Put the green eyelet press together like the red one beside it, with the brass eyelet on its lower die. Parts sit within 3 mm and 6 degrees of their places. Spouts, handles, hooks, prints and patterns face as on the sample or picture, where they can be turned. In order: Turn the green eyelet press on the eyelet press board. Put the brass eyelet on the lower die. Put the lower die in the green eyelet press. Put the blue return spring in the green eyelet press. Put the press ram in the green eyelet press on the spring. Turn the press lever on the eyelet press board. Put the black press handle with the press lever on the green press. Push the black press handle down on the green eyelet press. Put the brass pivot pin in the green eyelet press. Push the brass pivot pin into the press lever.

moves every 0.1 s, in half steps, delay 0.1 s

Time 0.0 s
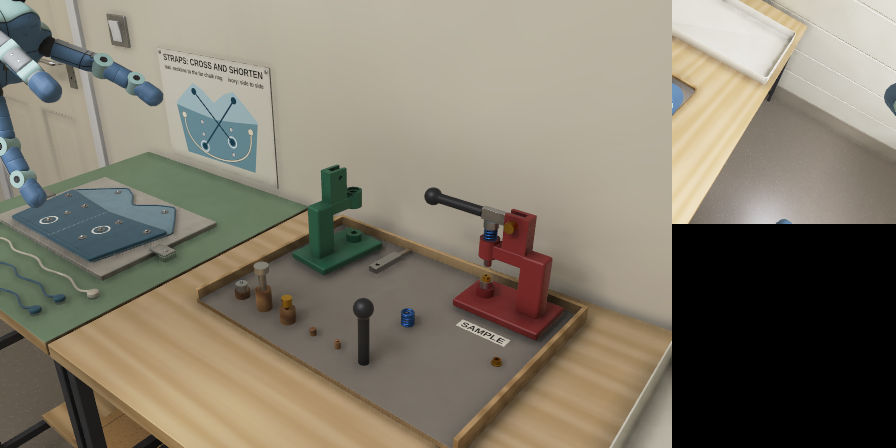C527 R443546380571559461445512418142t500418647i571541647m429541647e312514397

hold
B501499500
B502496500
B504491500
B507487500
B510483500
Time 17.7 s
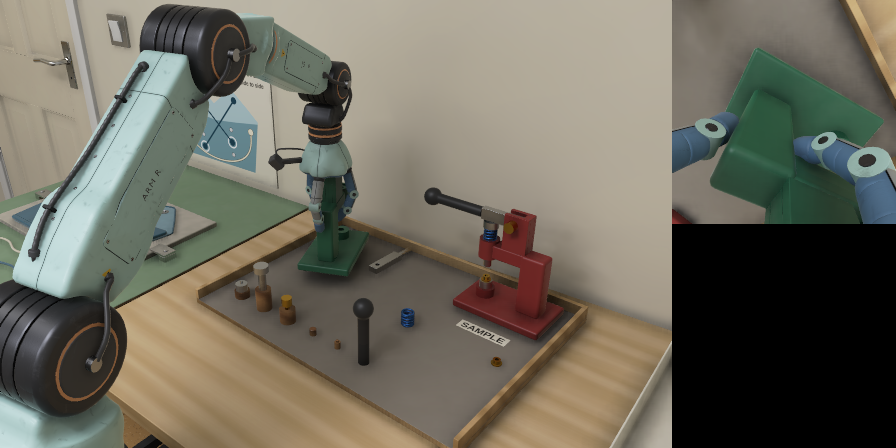C527 R492634512499600499522501598033t500458646i508509645m483510645e457540439

R499480470503462499500
R497478469503462499500
R497478469503462499500
R499478470503462499500
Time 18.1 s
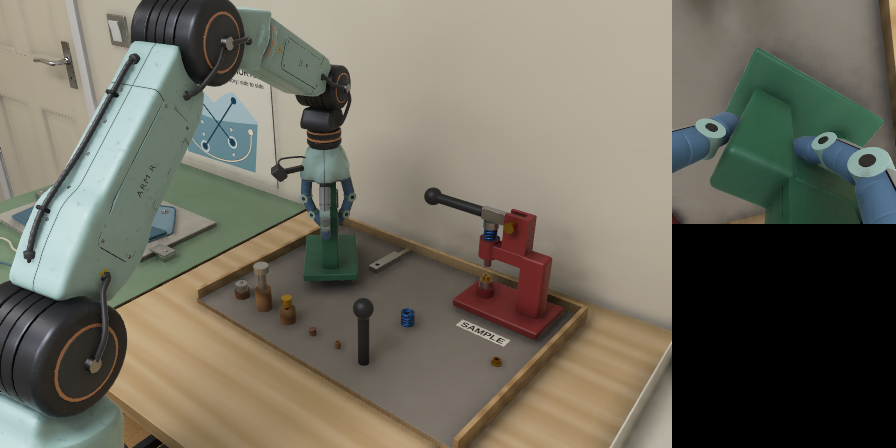C527 R492634506500600499496501600033t500458646i508509645m483510645e456537436

R499480470503462499500
R499480470503462499500
R498480471503464499500
R496486475504472500500
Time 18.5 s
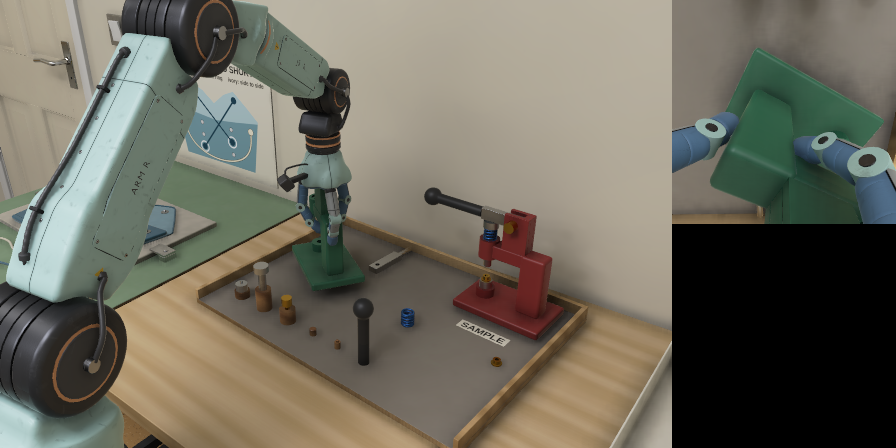C527 R492634500500600498467502595033t500458646i508509645m483510645e455534432

R497496484504482500500
R499502491
R499502497503498499500
R499500497
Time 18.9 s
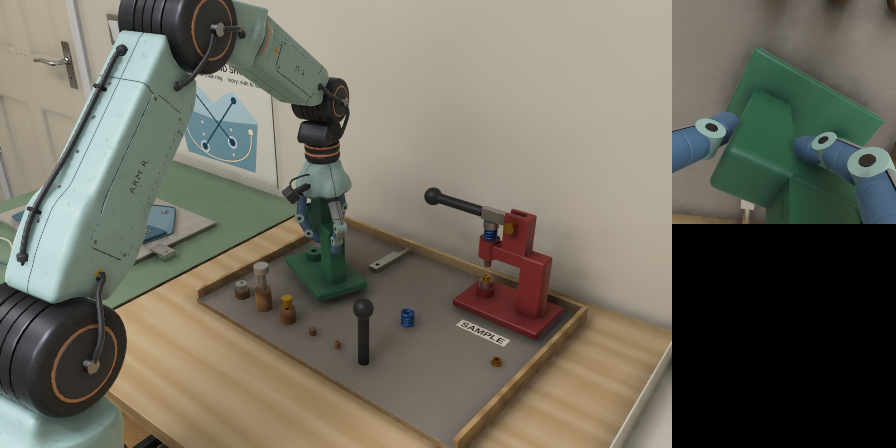C527 R492638497501600498457502590033t500458646i508509645m483510645e455533431

R497498497
R497494497
hold
hold
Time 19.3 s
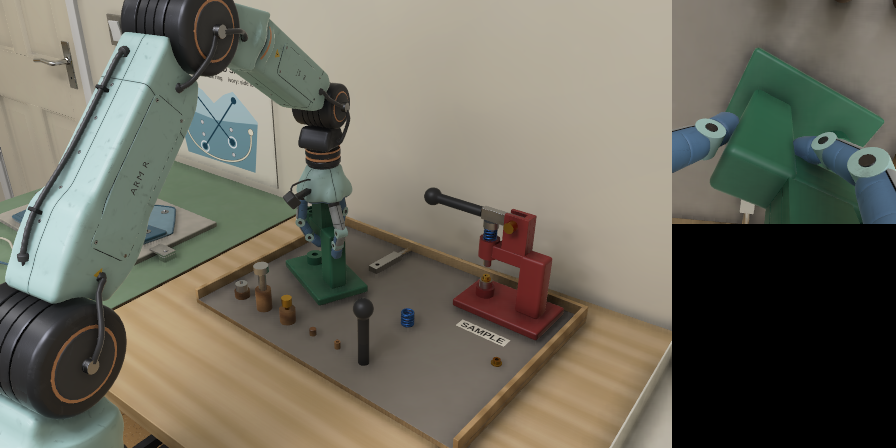C527 R492639497500600499457501590033t500458646i508509645m483510645e456533431

R494504498502500501500t500523493i476484480m526485482
R495498496501500503500t500501500i499500500m501500500
R493496495t500498500i502501500m499501500
Rt500496500i503502500m498502500
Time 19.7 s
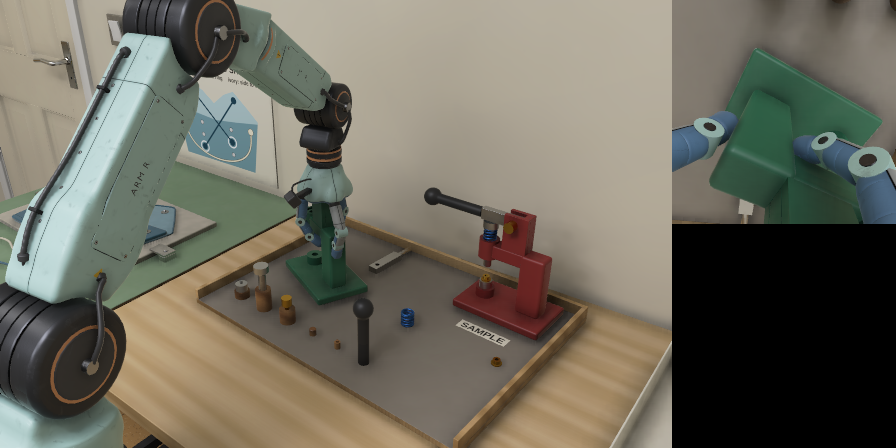C527 R492639497499600499456500590037t500456646i509510646m480511647e456533432

Rt500491500i514507499m488508499
Rt500477500i538519499m473517498
Rt500483500i537518499m471519497
R501502498t500493500i524511500m481512499
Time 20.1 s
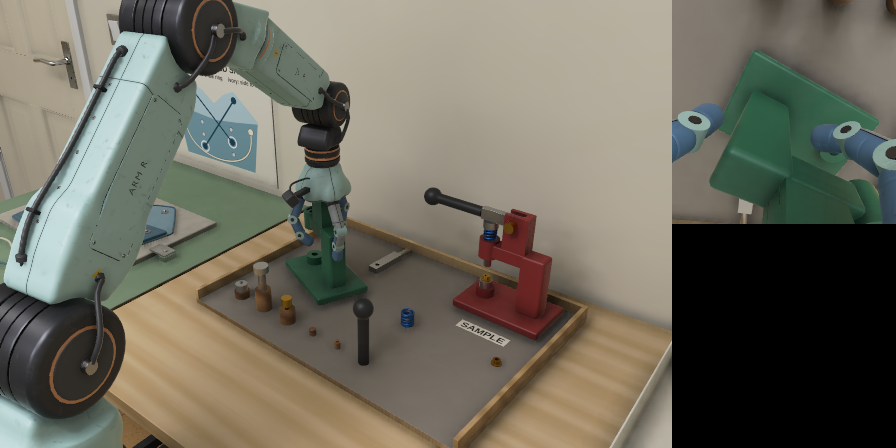C527 R491638497499600500457500590077t500441646i531521647m463521647e455533431

Rt500505500i508503500m496503500
Rt500509500i500499501m503498501
Rt500509500
hold
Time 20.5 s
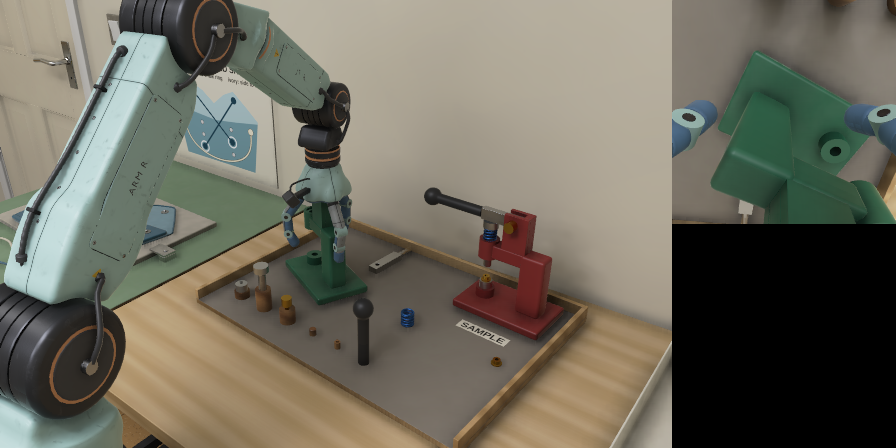C527 R491638497499600500457500590093t500444646i546527646m453527646e456533431

R500498500
R500480500
R500458500
R500440500
